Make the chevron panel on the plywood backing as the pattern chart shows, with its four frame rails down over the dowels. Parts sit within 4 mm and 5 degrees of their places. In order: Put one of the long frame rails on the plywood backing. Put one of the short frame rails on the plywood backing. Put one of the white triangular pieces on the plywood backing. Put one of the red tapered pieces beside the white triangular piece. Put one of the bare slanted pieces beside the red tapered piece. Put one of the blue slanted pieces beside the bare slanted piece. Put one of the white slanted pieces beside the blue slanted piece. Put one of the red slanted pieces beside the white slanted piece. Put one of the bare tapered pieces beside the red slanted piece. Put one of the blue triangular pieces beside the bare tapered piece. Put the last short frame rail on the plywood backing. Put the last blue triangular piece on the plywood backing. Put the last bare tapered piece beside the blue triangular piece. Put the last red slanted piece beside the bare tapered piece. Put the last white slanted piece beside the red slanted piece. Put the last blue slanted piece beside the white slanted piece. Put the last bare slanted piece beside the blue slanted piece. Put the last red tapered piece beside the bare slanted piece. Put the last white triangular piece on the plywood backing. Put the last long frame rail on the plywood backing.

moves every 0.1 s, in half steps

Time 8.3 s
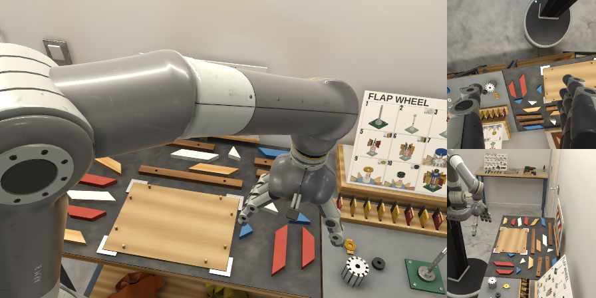C543 R539648358500600500408500538152t500408676i530590678m500590678r470590678e462546305

hold
Ri500503499r500503499
Ri500513494r500513494
Ri500520490r500520490
Ri500528482r500528482
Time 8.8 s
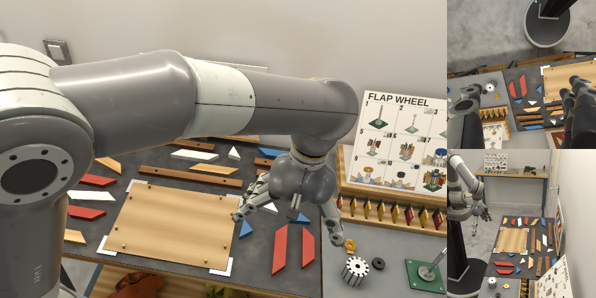C543 R539648358500600500408500538152t500408676i530605672m500590678r470605672e462546305

Ri500522485r500522485
Ri500515489r500515489
Ri500508494r500508494
hold
Rt500501500m500499500
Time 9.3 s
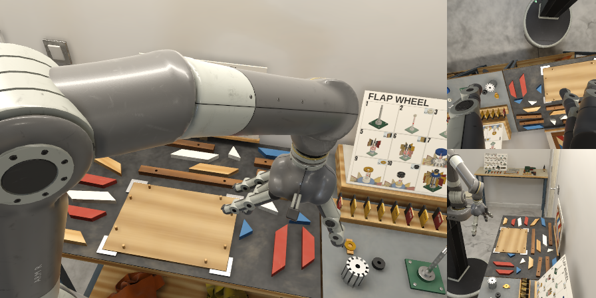C543 R539648358500600500408500538152t500407676i530624657m500590678r470624657e462546305

R500498500t500509500m500491500
R500496500t500512500m500488500
R500496500t500511500m500489500
Rt500509499m500490499
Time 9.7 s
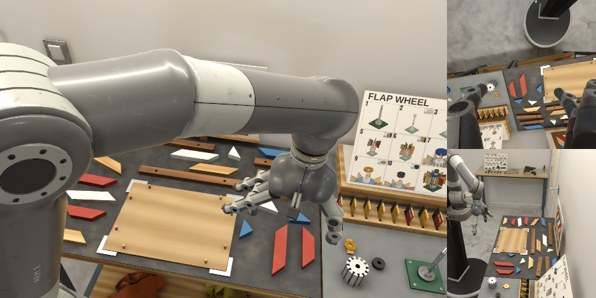C543 R539647358500600500408500538135t500419676i530623658m500577679r470623658e462545305

R500498500t500508499m500489499
Rt500507500m500489500
Rt500507500m500488500
Rt500507500m500488500
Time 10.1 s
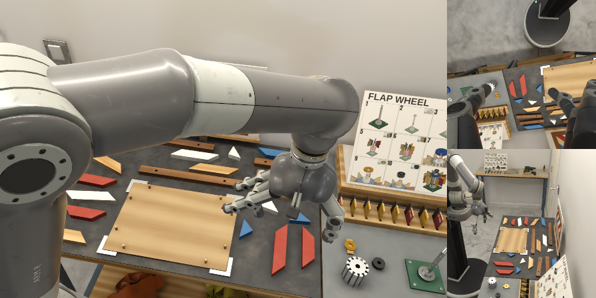C543 R539647358500600500408500538113t500427676i530623658m500564678r470623658e462545305

Rt500508500m500488500
R500490500t500508500m500488500e500490500
R500476500t500508500m500488499e500476500
R500464500t500509499m500488494e500464500
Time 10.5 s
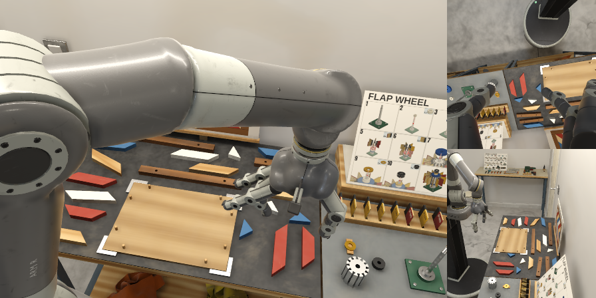C543 R539643358500600500408500538090t500436676i530623658m500549677r470623658e462543305

R500454500t500509500m500488489e498458500
R500448500t500510500m500487484e496456501
R498452500t500510500m500489487e498458500
R500460500t500510499m500489492e500460500
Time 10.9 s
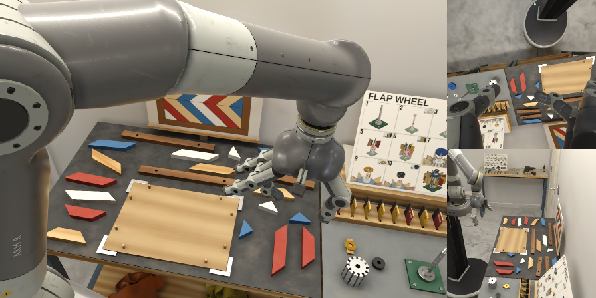C543 R539634358500600500408500538066t500445676i530623658m500534662r470623658e461533305

R502460500t500511493m500497498e500460500
R500460500t500512488m500496500e500460500
R500460500t500512484m500498500e500460500
R500462500t500512487e500460500
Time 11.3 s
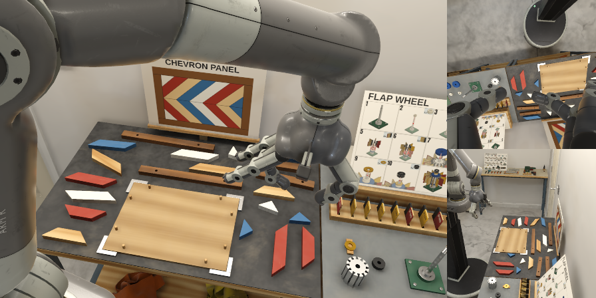C543 R539624358500600500408500538044t500462663i530623658m500528660r470623658e461524305

R500460500t500510492e500460500
R500462500t500506499e502460498
R500472500t500498505i500499500m500493498r500499500e506462499
R500486500t500493504i500501499m500499500r500501499e504474499
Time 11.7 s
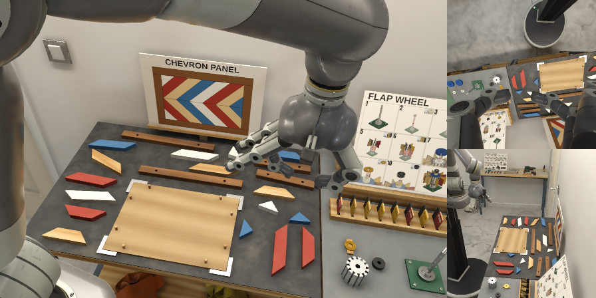C543 R539617358500600500408500538036t500468659i530623659m500527660r470623659e462516305

Rt500502499i500502498r500502498
Ri500505496m500503501r500505496
hold
hold
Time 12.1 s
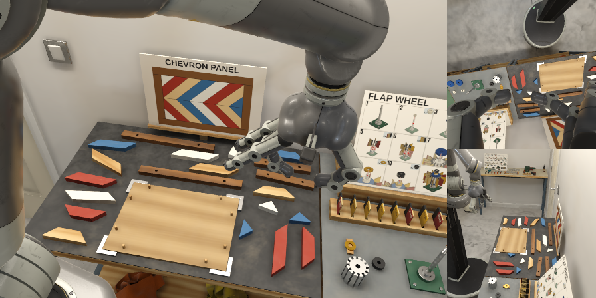C543 R539616358500600500408500538035t500469658i530624657m500527660r470624657e462515305

Ri500501499r500501499
B505500500
B519500500
B534500500
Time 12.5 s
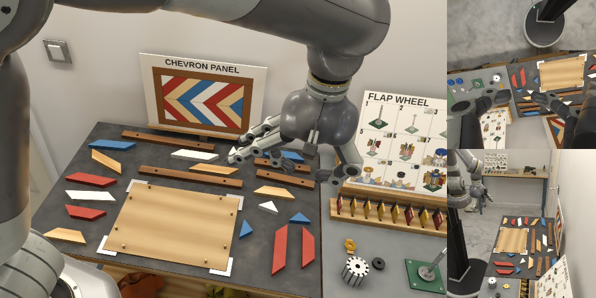C543 R541616362500600501408500538034t500470658i530625657m500527660r470625657e463514308

B543500500
B543500500
B534500500
B519500500
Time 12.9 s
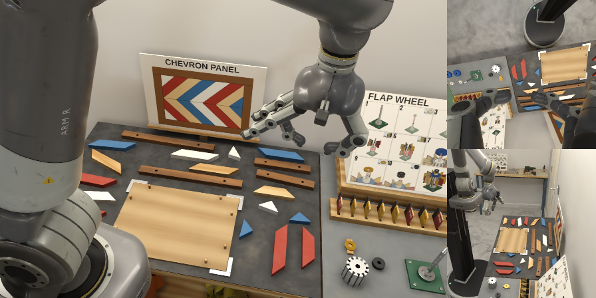C543 R547617378500600500408500538034t500470658i530625657m500527660r470625657e470515324

hold
hold
hold
R500500502
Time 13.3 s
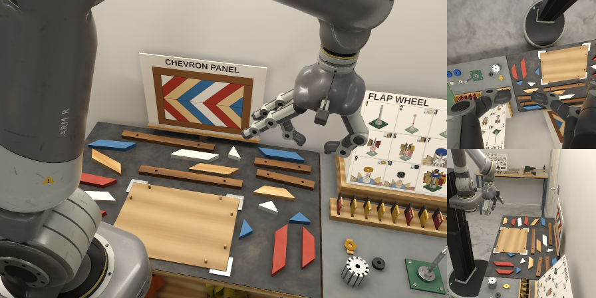C543 R547616379500600500408500538034t500470658i530625657m500527660r470625657e471514326

hold
hold
R496502501t500501500m500499500
R485514517500506500500t500502499m500497499
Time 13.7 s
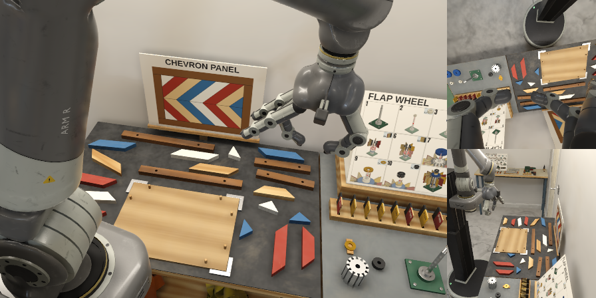C543 R547617379500600500408500538034t500470658i530625657m500527660r470625657e471514326

R471530537500512500500t500506497i500496503m500490496r500496503
R453548559500520500500t500502499i500499500m500497499r500499500
R440562572500526502500t500506498i500496504m500491497r500496504
R435568579502532502500t500499501i500503498m500501501r500502498
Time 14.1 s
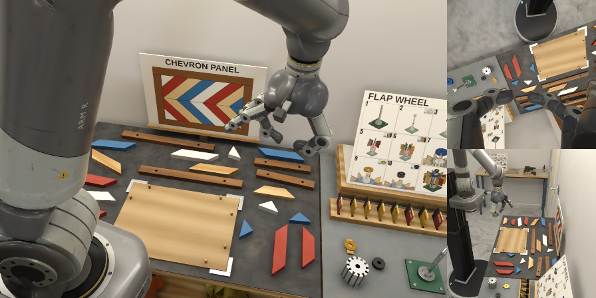C543 R538627391499600500414499552024t500473657i530623659m500521658r470623659e474516329

R435568579502536502500t500500501m500504502r500502498
R433568580502538502500
R434568582502540500500r500503497
R433568580504542499500r500503497
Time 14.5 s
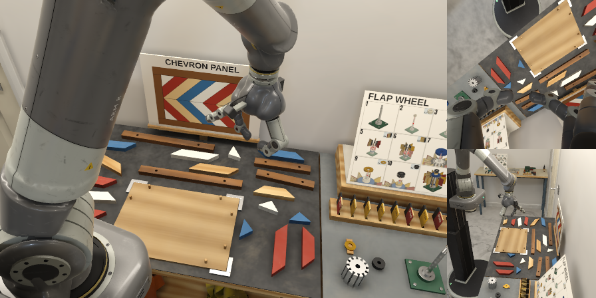C543 R521644411499600501437499577027t500474657i530624658m500524660r470619662e481519338

R433568580504542501500r500503497
R433568580504542501500r500503497
R436568581504544501500r500503497
R436566581504544499500r500503497
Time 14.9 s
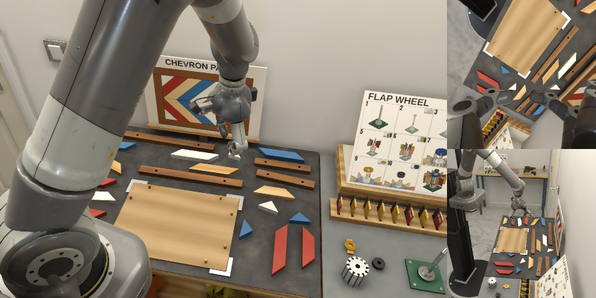C543 R507660429498600503466497594028t500473657i530624658m500524660r470617664e486525353

R433568580504542499500
R433570580506540499500r500505496e499540580
R437572579506538499500
R440578574504534499500
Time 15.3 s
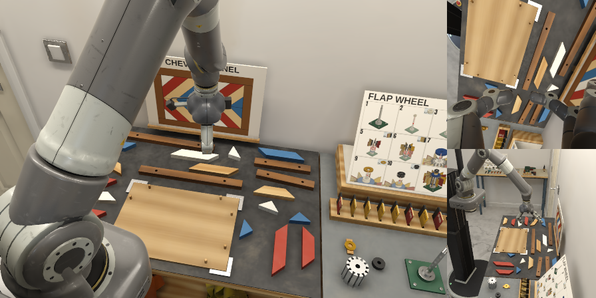C543 R492676446500600505497495600028t500473657i530624658m500525660r470620662e485535372

R442584572504528499500r500505496
R448592564504524499500r500504496
R456600554504520499500
R468608542504514499500r500504496
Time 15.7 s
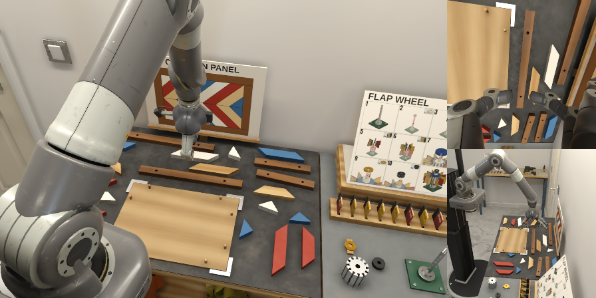C543 R481698460501600505514495599028t500473657i530624658m500525660r470621661e480550392

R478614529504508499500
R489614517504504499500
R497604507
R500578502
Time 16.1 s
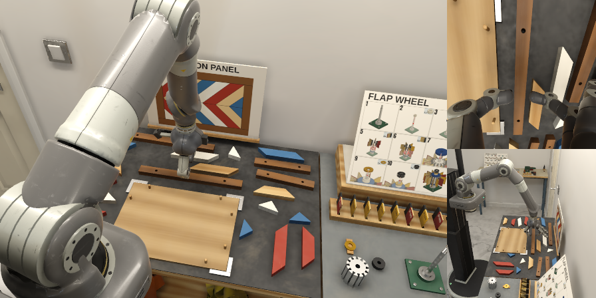C543 R478722463501600506517494598028t500473657i530624658m500525660r470621660e478568405

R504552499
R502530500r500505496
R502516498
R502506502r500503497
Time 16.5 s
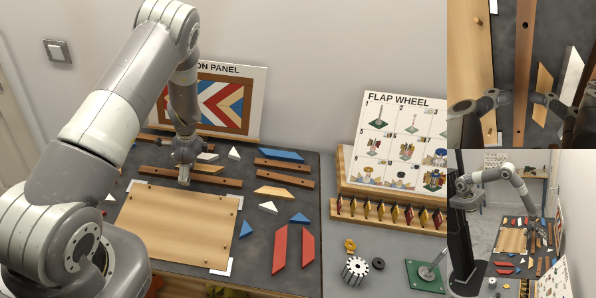C543 R479727463501600506517493598028t500473657i530624658m500525660r470624657e478574407

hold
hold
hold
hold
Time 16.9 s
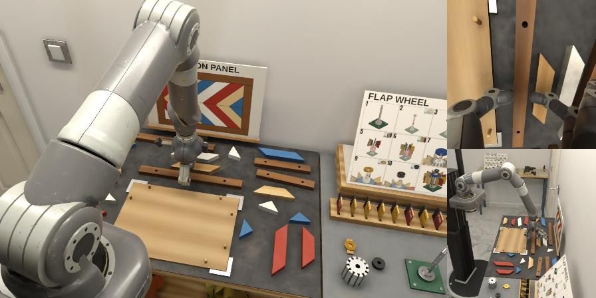C543 R479728463501600507517493598028t500473657i530624658m500525660r470625657e478574408

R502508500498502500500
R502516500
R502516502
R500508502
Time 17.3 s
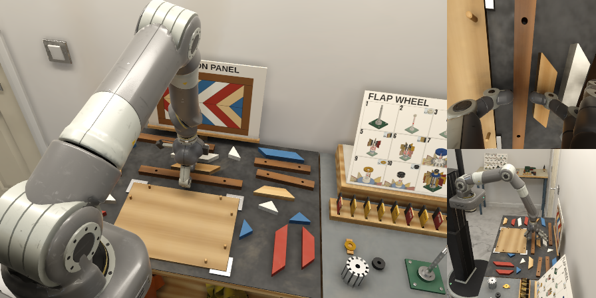C543 R479731463501600506518494598028t500473657i530624658m500525660r470625657e478576408

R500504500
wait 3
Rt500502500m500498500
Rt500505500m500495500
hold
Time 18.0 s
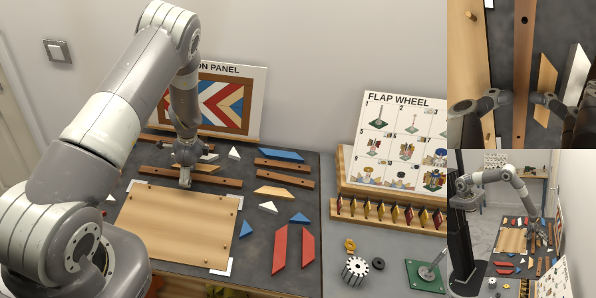C543 R479731463501600506518494598025t500475657i530624658m500523660r470625657e478577408

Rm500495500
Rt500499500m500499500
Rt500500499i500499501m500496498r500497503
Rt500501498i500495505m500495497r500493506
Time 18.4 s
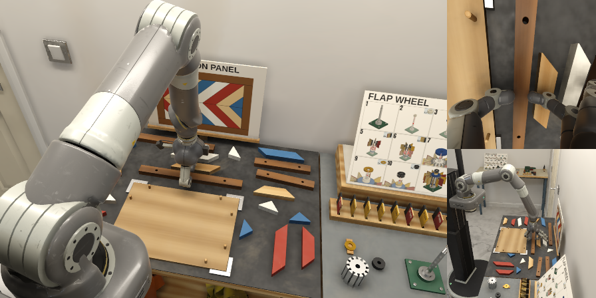C543 R479731463501600506518494598022t500476658i530624658m500521660r470625657e478577408

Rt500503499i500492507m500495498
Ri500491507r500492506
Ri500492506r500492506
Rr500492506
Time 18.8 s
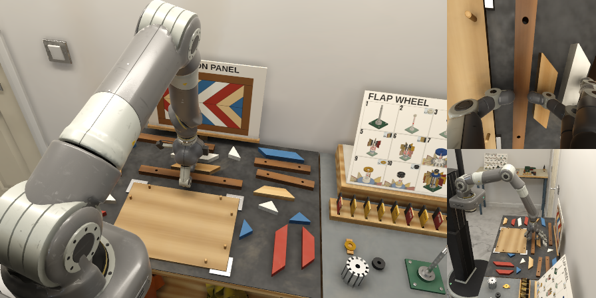C543 R479731463501600506518494598022t500476658i530615665m500521660r470615665e478577408

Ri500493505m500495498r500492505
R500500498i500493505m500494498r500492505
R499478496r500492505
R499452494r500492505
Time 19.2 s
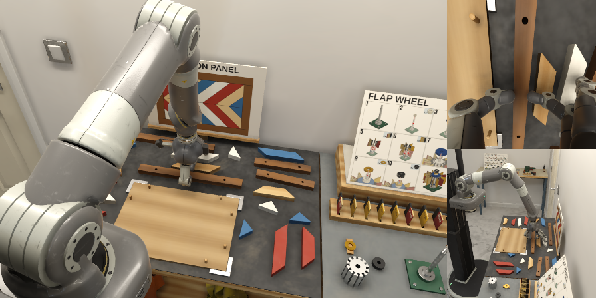C543 R479729463501600506518493598021t500476658i530610669m500520660r470608669e478575408

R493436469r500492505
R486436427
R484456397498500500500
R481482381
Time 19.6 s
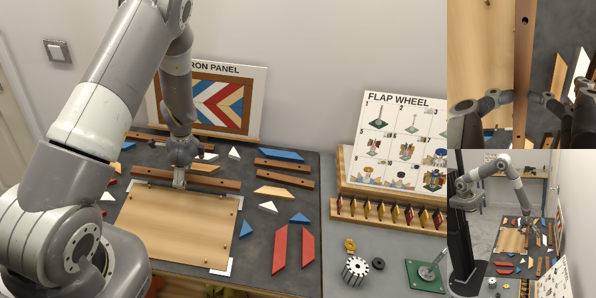C543 R476716445501600506518494598021t500476658i530608670m500520661r470601674e476559401

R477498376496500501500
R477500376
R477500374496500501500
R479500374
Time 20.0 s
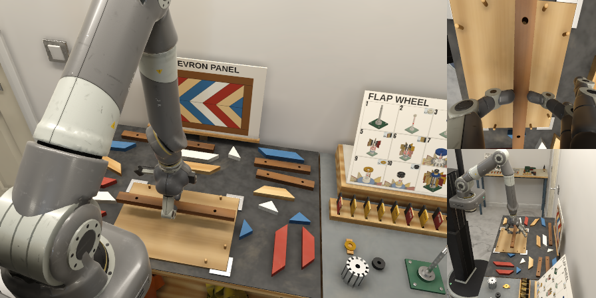C543 R471716421501600505518495598021t500476658i530608670m500520661r470601674e469550397

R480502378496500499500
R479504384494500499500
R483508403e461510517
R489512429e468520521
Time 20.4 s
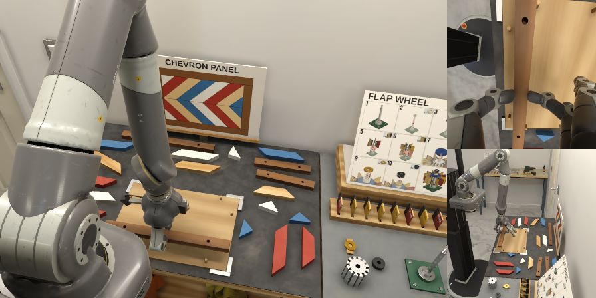C543 R467717394501600503518497598021t500476658i530608670m500520661r470601674e459550400

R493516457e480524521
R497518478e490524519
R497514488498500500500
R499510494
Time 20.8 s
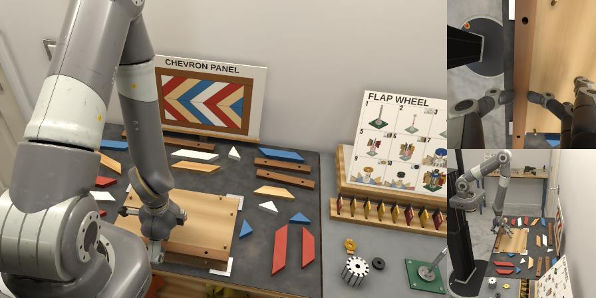C543 R466721389501600502518498598021t500476658i530608670m500520661r470601674e456554404

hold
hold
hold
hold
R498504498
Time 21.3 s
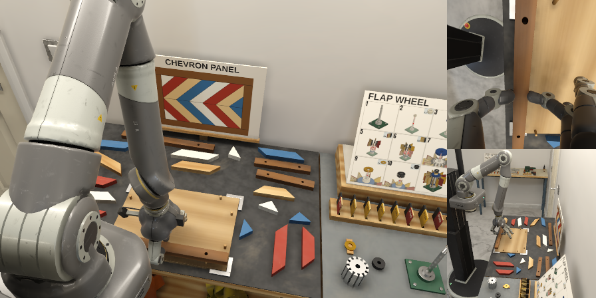C543 R466721389501600502518498598021t500476658i530608670m500520661r470601674e456555404

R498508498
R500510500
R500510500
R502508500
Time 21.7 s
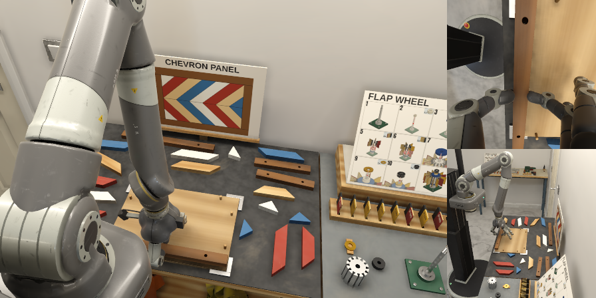C543 R466724388501600502518498598021t500476658i530608670m500520661r470601674e456558406

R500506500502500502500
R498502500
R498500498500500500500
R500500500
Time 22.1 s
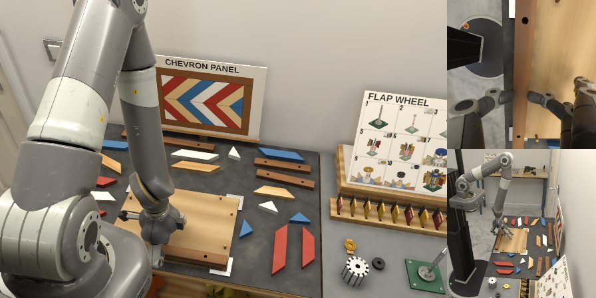C543 R466724388500600503518497598021t500476658i530608670m500520661r470601674e456559406

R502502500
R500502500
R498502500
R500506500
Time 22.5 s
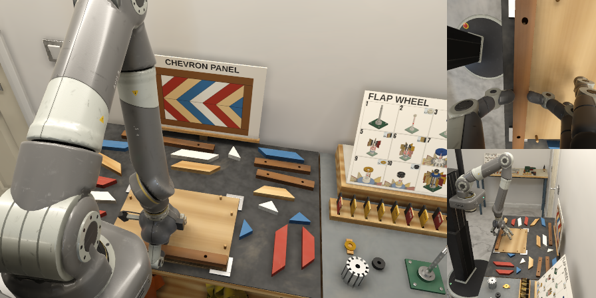C543 R466725388500600503518497598021t500476658i530608670m500520661r470601674e456559407

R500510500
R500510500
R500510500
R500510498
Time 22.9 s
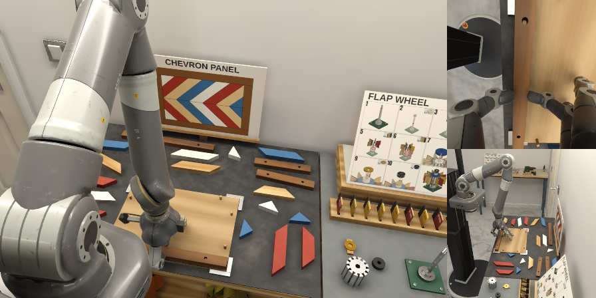C543 R466727388500600503518497598021t500476658i530608670m500520661r470601674e456562408

R500508498
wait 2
Rm500496498
Rt500501499m500498499
Rt500499500m500501500
Rt500498500m500502500
Rt500496500m500504500
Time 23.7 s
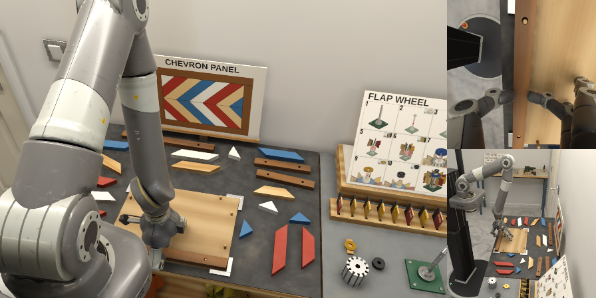C543 R466728388500600503518497598022t500475658i530608670m500521660r470601674e456563409

Rt500497500i500505497m500504500r500507496
Rt500499500i500511492r500515490
Rr500516490
R500498502i500511491r500515489
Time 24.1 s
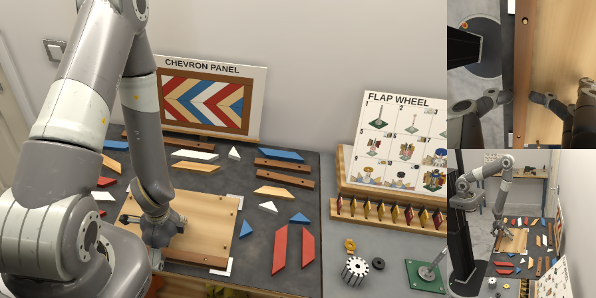C543 R466728388500600503518497598028t500473658i530614666m500524660r470609669e456563409

R507482513r500511492
R516462525i500506495r500506495
R543456538r500503497
R574462548i500502498r500505496
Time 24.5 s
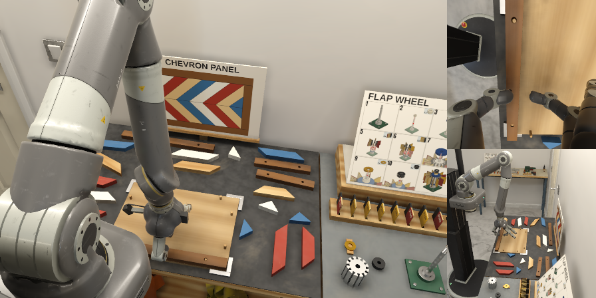C543 R470722393500600503518497598028t500473658i530624658m500525660r470622660e462555403

R590476558500502500500
R594492568500504500500
R591498570500504500500i500501499
R589500571
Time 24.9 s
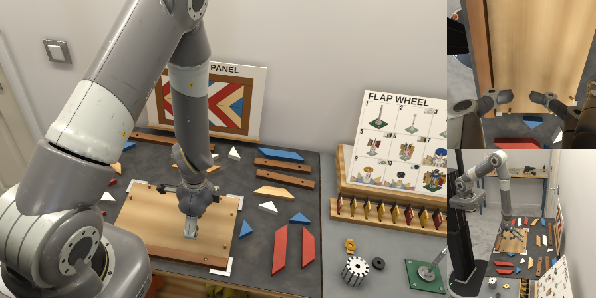C543 R490719408501600502519498598028t500473658i530624657m500525660r470624657e485552391

R591500572500504500500
R594500574
R594500574502504500500
R594500574502504500500
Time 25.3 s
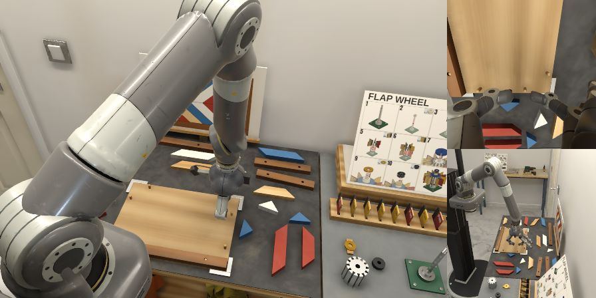C543 R511719424501600502522498598028t500473658i530625657m500525660r470624657e503559383

R594500574
R594500574502504500500e545558490
R594500574502504500500
R594500574502504500500
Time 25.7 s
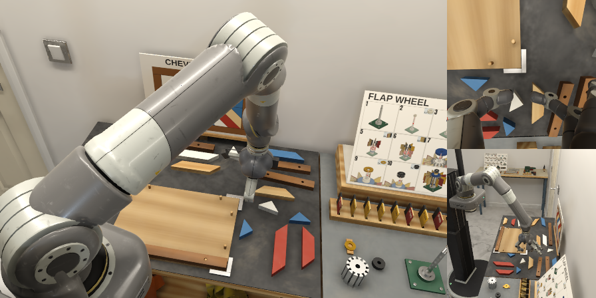C543 R533719441500600502524498597028t500473658i530625657m500525660r470624657e513572381

R591502572
R587504571502502498500
R577510563502502498500
R567520553
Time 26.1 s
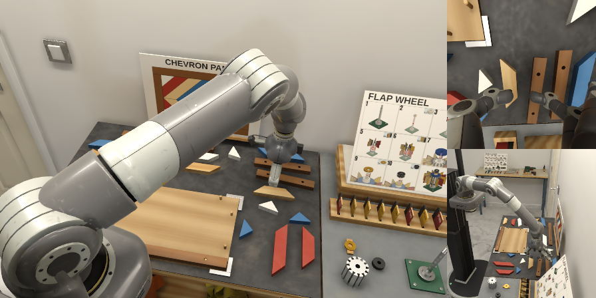C543 R552720456500600502527499596028t500473658i530625657m500525660r470624657e516590385

R554528544
R535532527502502498500
R517530513
R505522505
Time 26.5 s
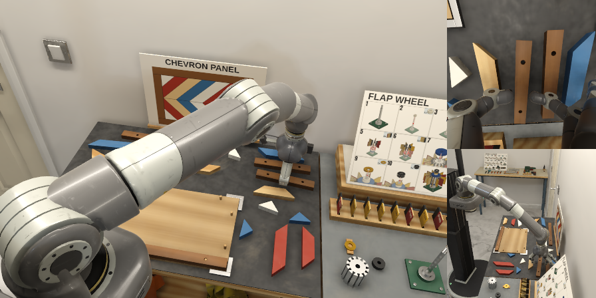C543 R560726462500600501528499596028t500473658i530625657m500525660r470624657e515607390

R500512502
hold
hold
R500500500
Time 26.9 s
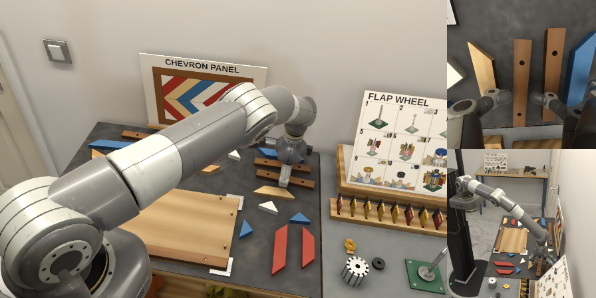C543 R560728463500600502528498596028t500473658i530625657m500525660r470624657e514608390

R502508500
R502516502500498500500
R500516502
R500512500
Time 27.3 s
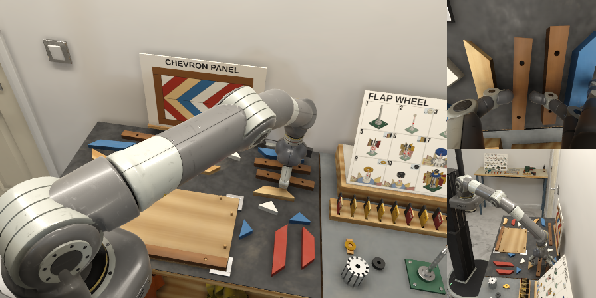C543 R560731463500600502527498596028t500473658i530625657m500525660r470624657e514611390

hold
hold
hold
Rt500504500m500495500
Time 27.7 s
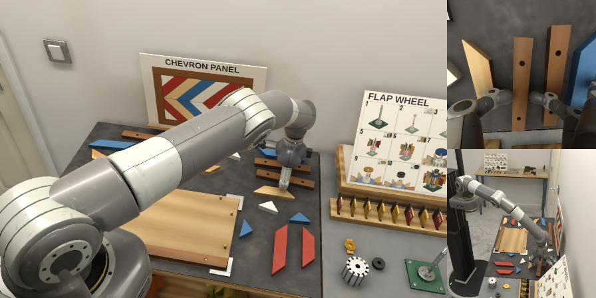C543 R560731463500600502527498596028t500473658i530625657m500525660r470624657e514611390

Rt500505500
Rm500495500
Rt500499500m500499500
Rt500500499i500498502m500496498r500498502
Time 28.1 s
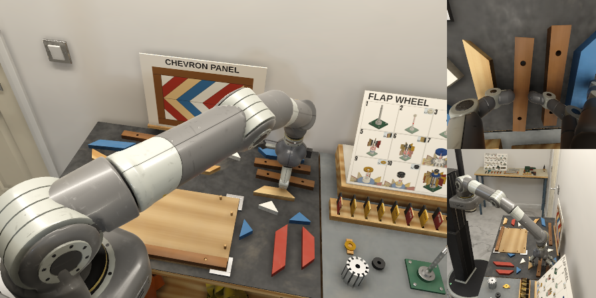C543 R560731463501600502527498596023t500475658i530625657m500522661r470624657e514611390

Rt500501498i500493506m500495497r500494505
Rt500502499r500493506
Ri500492506r500493506
Ri500492506m500497499r500492506
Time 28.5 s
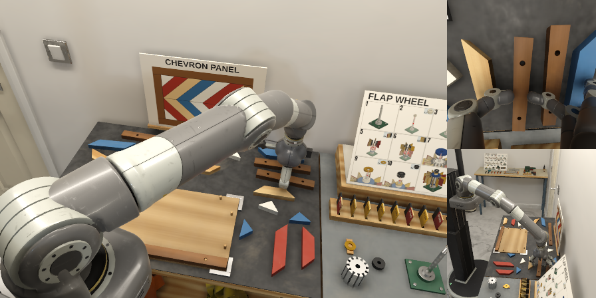C543 R561731463501600503527497596022t500475658i530619661m500520659r470620661e514611390

Rt500503499i500492506r500493505
Ri500492506r500495504
R497498497i500492506r500493505
R497476497
